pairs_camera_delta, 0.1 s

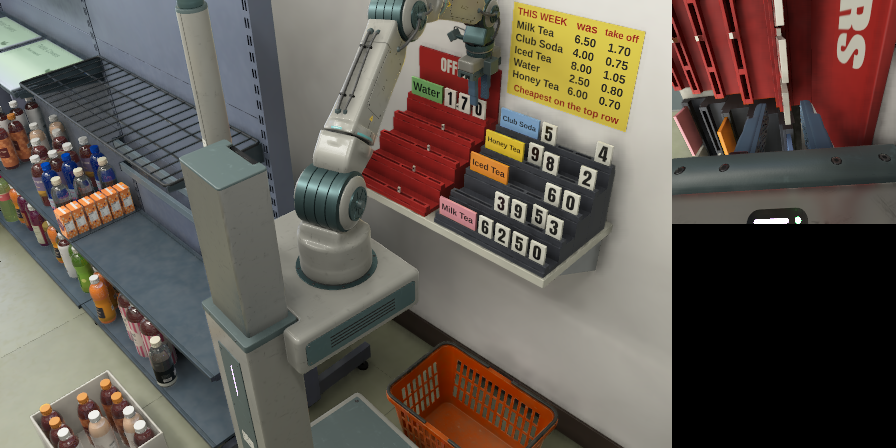R 363 -322 1736, 12 78 62, 73 -49 47, 33. Base. Camera 1016, -7 -81 -58

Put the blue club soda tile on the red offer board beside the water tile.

position x=+14 y=-6 z=-30 rotation rx=+0.0 ry=-0.1 rz=+0.1 | base forward=+0 left=+0 turn_left=+0.0
